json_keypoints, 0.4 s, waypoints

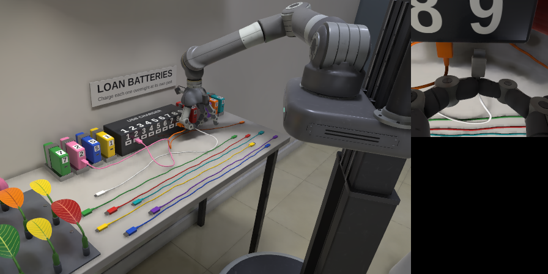R 479 -303 48, -7 -1 -100, -49 -87 4, 0, tips 0 -13 159, 30 100 174, 0 6 162, -30 100 174. Base. Camera 223 848 608, 16 -88 -46, -97 -22 8
{"arm": {"points": [487.8, -302.7, 167.9, 484.1, -294.7, 47.8, 474.3, -312.1, 48.6], "thumb": [0.0, -12.5, 159.2], "index": [30.3, 100.1, 173.7], "middle": [0.0, 6.2, 161.9], "ring": [-30.3, 100.2, 173.7]}, "base": [0.0, 0.0, 0.000]}

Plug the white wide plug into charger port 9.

{"arm": {"points": [496.9, -307.7, 167.8, 493.4, -299.9, 47.7, 483.5, -317.3, 48.5], "thumb": [0.0, 10.4, 142.1], "index": [30.3, 98.4, 174.4], "middle": [0.0, -28.9, 131.9], "ring": [-30.3, 98.4, 174.4]}, "base": [0.3, 0.0, -0.001]}
